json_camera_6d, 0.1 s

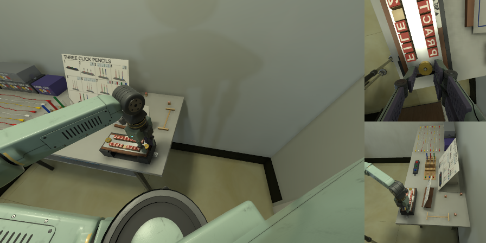R -154 102 556, 0 67 74, 41 -68 61, 31. Base. Camera 1346, 0 -66 -75
{"arm": {"position": [-0.154, 0.102, 0.556], "rotation": [-0.911, -0.306, 0.275, 0.411, -0.678, 0.609], "gripper": 0.031}, "base": [0.000, 0.000, 0.000]}

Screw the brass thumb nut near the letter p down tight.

{"arm": {"position": [-0.153, 0.101, 0.556], "rotation": [-0.979, -0.151, 0.137, 0.204, -0.729, 0.654], "gripper": 0.031}, "base": [0.000, 0.000, 0.000]}
